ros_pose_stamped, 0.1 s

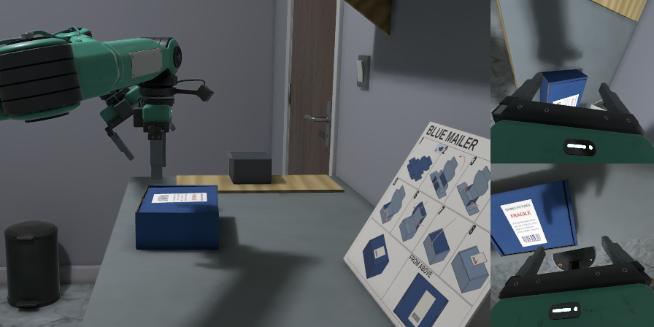R 568 -101 1024, 1 0 -100, -4 -100 0, 110. L 542 184 1031, 58 -3 -81, 81 -4 58, 110. Base. Camera 595 -1290 1255, 11 98 -19, 99 -11 2
right_pose: {position: {x: 0.5675, y: -0.1011, z: 1.0237}, orientation: {x: 1.000, y: -0.021, z: 0.004, w: 0.002}}
right_gripper: {position: 0.1100}
left_pose: {position: {x: 0.5421, y: 0.1840, z: 1.0305}, orientation: {x: 0.689, y: 0.657, z: 0.211, w: 0.223}}
left_gripper: {position: 0.1100}
base: {forward: 0.0000, left: 0.0000, turn_left: 0.000}

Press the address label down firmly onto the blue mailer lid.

right_pose: {position: {x: 0.5651, y: -0.1350, z: 1.0352}, orientation: {x: 1.000, y: -0.021, z: 0.002, w: 0.004}}
left_pose: {position: {x: 0.5417, y: 0.1837, z: 1.0308}, orientation: {x: 0.688, y: 0.657, z: 0.211, w: 0.223}}
base: {forward: -0.0001, left: 0.0001, turn_left: 0.000}
